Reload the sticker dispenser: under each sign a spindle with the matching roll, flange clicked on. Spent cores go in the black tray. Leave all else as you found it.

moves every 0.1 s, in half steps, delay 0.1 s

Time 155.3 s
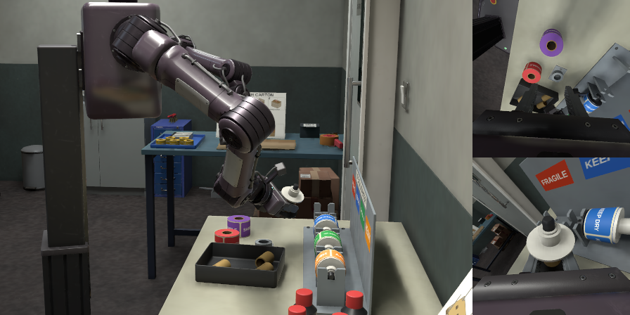C512 R539622676564542565548545425031e504549570 L506604698508594468597500524048e454521776

R463514498479476478500
R462516496479476478500e493506497
R460518496479478480500e490510494
R463518498479478480500e496506501
R465520497482480481500e494508501
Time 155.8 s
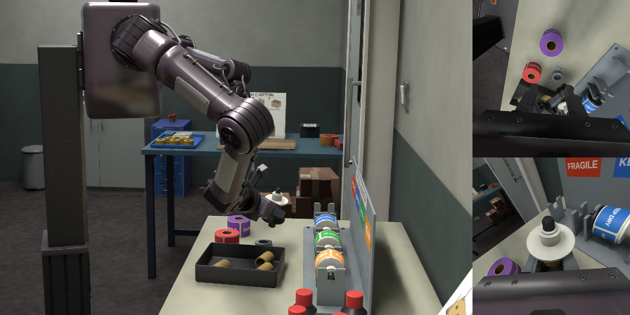C512 R529627676557543570571518432031e504549569 L506604698508594468597500524048e454521776

R473522498485484487500e489512496
R481524498490488490500e490514500
R489520498495494495500
R494512499
hold
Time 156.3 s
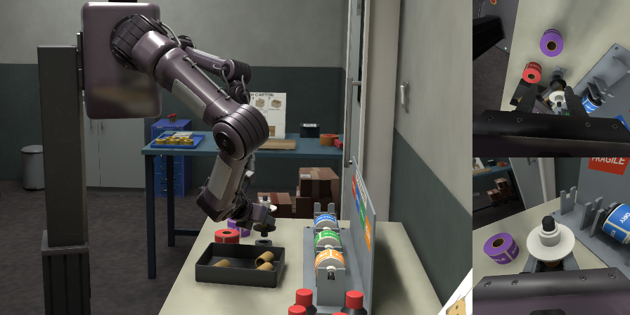C512 R523633675553545572581501441031e501553570 L506604698508594468597500524048e454521776

R498500498
hold
R498498498500500498500
hold
hold
R498502500 L502504489
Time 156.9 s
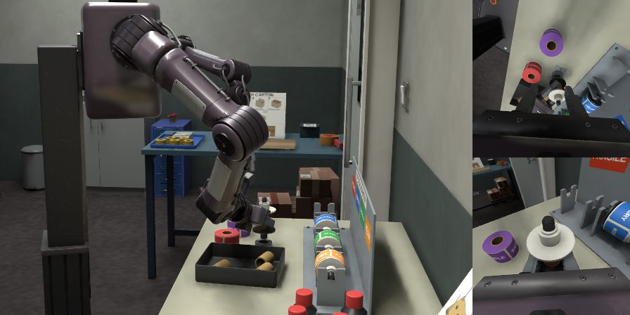C512 R522634675553545572581500441031e501553570 L506604698508594468597500524048e454521776

R498506502 L509510477
R498512502 L521518457
R500518500 L530528440498500500500
R500524498 L537536424
R498526498498500500500 L541540417e570526436
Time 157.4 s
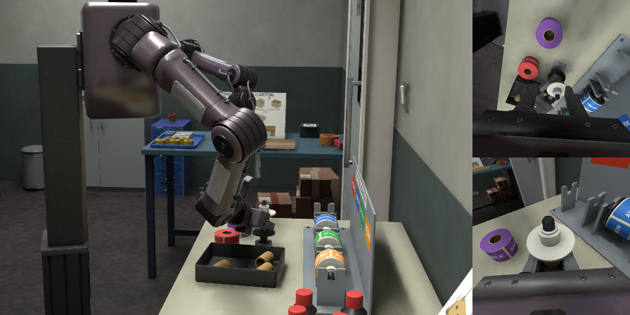C512 R522637676553545572581500441031e501555572 L510608690508594467597500524048e462525770

R496520499 L535544427
R498512498 L527546445
R496506501 L515550466
L505550485
L501542496
